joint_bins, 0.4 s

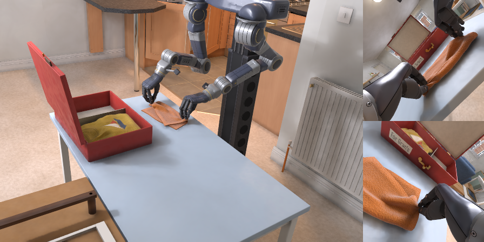R joints 13 -9 -35 115 -14 -71 14, 390 -86 32, 0 0 -100, 99 10 0, 0, tips 13 39 125, 21 51 126, 4 50 125, -12 47 122, -28 49 109. L joints 17 -52 -20 118 1 -4 -29, 321 116 28, 47 8 -88, -87 21 -45, 0, tips 14 -42 124, 18 -56 125, 4 -56 127, -13 -48 122, -27 -51 109. Torso joints 584. Base. Camera 1127 1302 776, -49 -73 -48, -85 53 6

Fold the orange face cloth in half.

128 140 128 119 141 128 119 0 128 128 128 128 128 128 128 128 128 128 128 128 128 128 128 127 128 129 128 129 128 128 0 128 128 128 128 128 128 128 128 128 128 128 128 128 128 128 128 128 128 128
